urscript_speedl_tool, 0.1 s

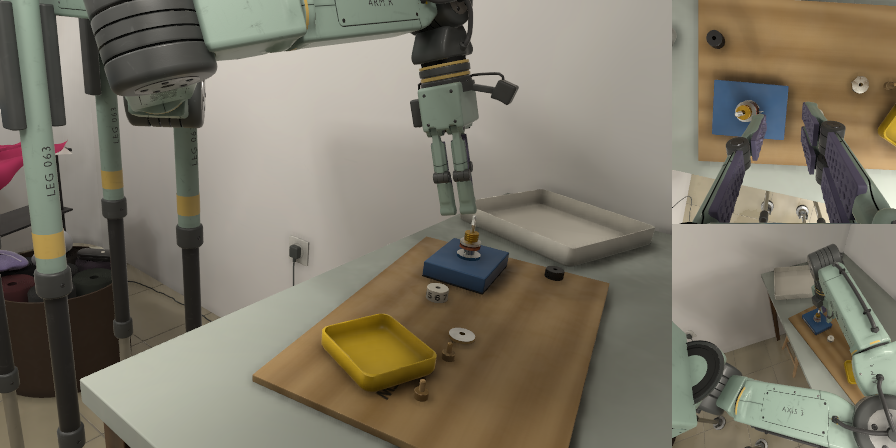R 182 210 703, 25 96 -13, -46 0 -89, 36. Base. Camera 348, 2 35 94, 100 -7 0

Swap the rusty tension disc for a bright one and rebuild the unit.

speedl(in_tool([0.008, -0.143, 0.019, 0.00, 0.00, 0.00]), a=5)
rq_move(180)
set_base([0.000, 0.000, 0.00])
